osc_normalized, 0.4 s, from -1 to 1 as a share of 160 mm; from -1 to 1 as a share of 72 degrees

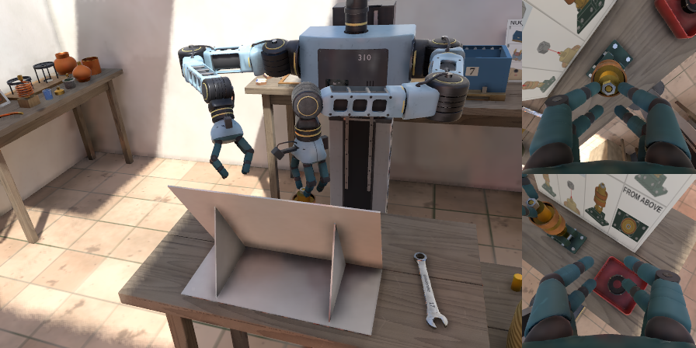R 451 -246 957, 47 33 -82, 58 -82 0, 39, tips 19 -28 131, 19 28 131, -19 27 131, -19 -27 131. L 466 -42 945, 0 0 -100, -74 -67 0, 22, tips 18 19 131, 19 -19 131, -19 -16 130, -19 16 130. Base. Camera 1336 197 1503, -80 -34 -50, -34 94 -9

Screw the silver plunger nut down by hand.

[0.000, 0.000, 0.000, 0.000, 0.000, 0.000, 0.30, 0.000, 0.000, 0.000, 0.000, 0.000, 0.000, 0.000, 0.000, 0.000, 0.000, 0.000, 0.000, -0.016, -0.095, -0.001, 0.004, 0.001, 0.682, 0.57, 0.000, 0.007, 0.000, 0.000, 0.000, 0.000, 0.000, -0.015, 0.004, 0.000, 0.010, 0.003, 0.000, 0.000, 0.000]
